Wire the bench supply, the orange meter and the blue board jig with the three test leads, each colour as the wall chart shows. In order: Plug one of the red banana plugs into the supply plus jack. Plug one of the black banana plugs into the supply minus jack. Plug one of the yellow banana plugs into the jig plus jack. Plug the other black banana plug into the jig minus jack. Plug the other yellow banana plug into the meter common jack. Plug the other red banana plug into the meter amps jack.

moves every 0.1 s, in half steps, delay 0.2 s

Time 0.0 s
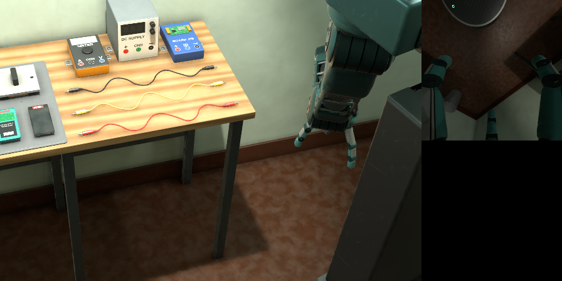C544 R600802561500600500446500584148t500416653i573542653m427542653e579731512

hold
R500496500506496498500t500506500i495497500m505497500
R499492498516490497500t500512500i490494500m510494500
R494488495514476490500t500511500i490494500m510494500
R489484491502456477500t500509500i491495500m509495500
R483482486488444466500t500506500i491495500m509495500
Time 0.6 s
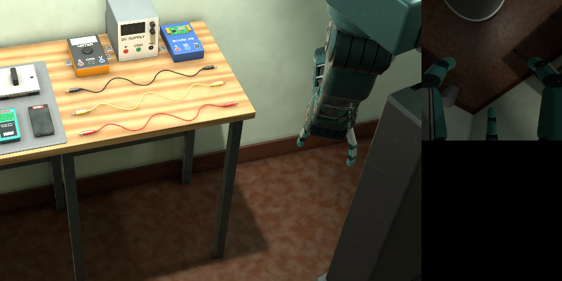C544 R600801561502600507441495581134t500425653i565538653m435538653e578733508

R484482482480442460500t500505500i491495500m509495500
R487478477479444456500t500505500i491495500m509495500
R490470472479446456500t500507500i491495500m509495500
R489460468480448454500t500508500i490494500m510494500
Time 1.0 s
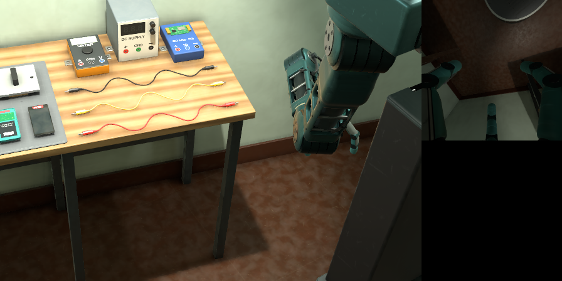C544 R598797557525597503416521550112t500433653i554531653m446531653e571736500

R488454466480450454500t500508500i490494500m510494500
R487448462482452453500t500508500i490494500m510494500
R485444456484454453500t500508500i490494500m510494500
R487454462488460460500t500508500i489494500m511494500
